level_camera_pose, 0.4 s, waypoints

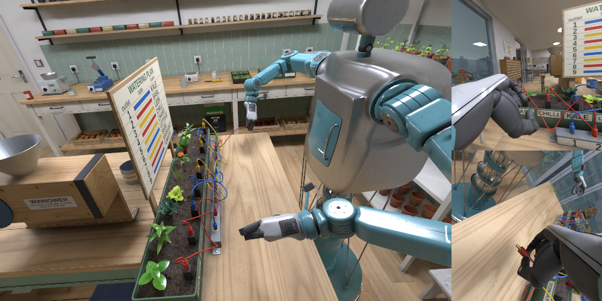R 83 525 1028, -27 94 20, 5 22 -98, 0, tips 17 36 105, 18 57 108, 6 44 64. L 27 482 364, -64 65 41, 74 41 53, 12, tips 17 -28 106, 17 -66 108, 6 -44 74. Base. Camera 652, -4 54 84, 100 7 0
R521631507473594520505522402000t500500500i500500500m500500500 L507621341436565541574541553012t500500500i500500500m500500500 B500500500

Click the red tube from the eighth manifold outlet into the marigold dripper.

R503622490445575536472525407000t504523485i505478484 Lt500501500m500500499
